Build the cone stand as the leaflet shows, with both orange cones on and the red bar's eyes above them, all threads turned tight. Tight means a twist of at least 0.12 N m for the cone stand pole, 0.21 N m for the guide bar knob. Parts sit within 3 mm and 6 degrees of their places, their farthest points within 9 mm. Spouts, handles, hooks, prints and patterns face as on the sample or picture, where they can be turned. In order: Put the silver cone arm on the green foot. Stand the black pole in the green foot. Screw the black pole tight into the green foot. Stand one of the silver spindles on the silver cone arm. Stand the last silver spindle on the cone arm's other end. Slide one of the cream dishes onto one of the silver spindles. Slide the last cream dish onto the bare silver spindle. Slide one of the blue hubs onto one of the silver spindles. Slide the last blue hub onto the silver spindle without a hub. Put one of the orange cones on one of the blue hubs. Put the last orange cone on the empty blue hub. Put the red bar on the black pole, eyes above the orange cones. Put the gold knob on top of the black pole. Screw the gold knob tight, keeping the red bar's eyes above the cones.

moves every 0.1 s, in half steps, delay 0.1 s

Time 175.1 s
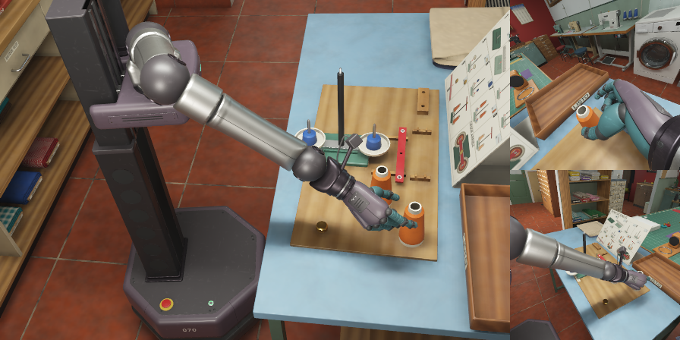C547 R551769456575562524530500405045t515505624i515588626m506543575r490540566l479539559e434686485

R498500504
hold
hold
hold
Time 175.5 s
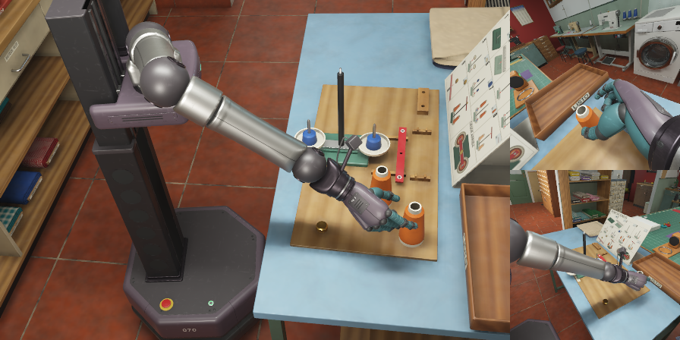C547 R551770456575561524530500405045t515505624i515588626m506543575r490540566l479539559e433688484

hold
R499498506
hold
R499498506
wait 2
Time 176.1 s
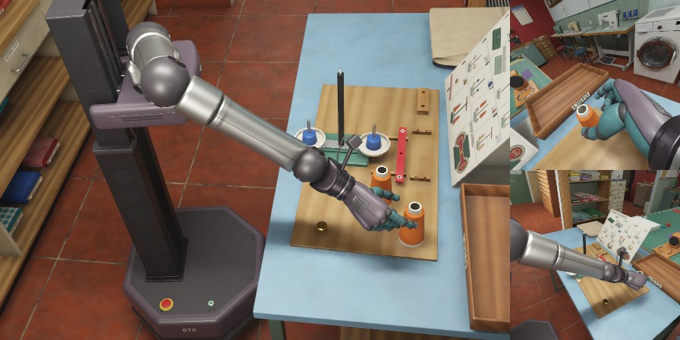C547 R552770456575561524530500405045t515505624i515588626m506543575r490540566l479539559e434687485

hold
R506508506t500504500i500497500
R514522508
R522532510i500497500
R522534510t500503500i500498500m500500499r500500499
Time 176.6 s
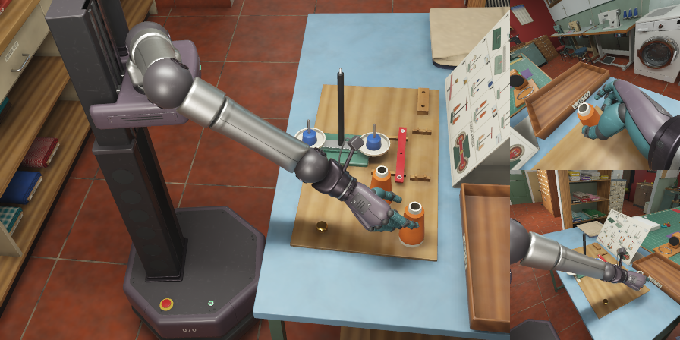C547 R553772457575561524530500405041t515508624i515585626m506543575r490540566l479539559e435689484

R520528509t500501500r499500500
R514522508t500504500i500496500r500500499
R508512505t500499500i500500499r500500501
Rt500499500i500501500
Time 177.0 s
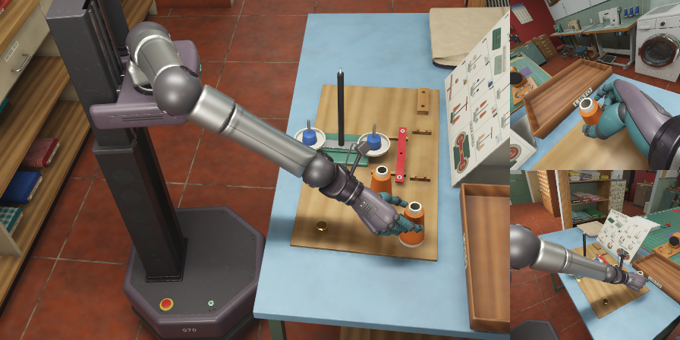C547 R557777458575561524530500405037t515511624i515582626m506543574r490540566l479539559e439694484

Ri500502500
R499498503
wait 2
Rt500505500i500496500
hold
Ri500495500
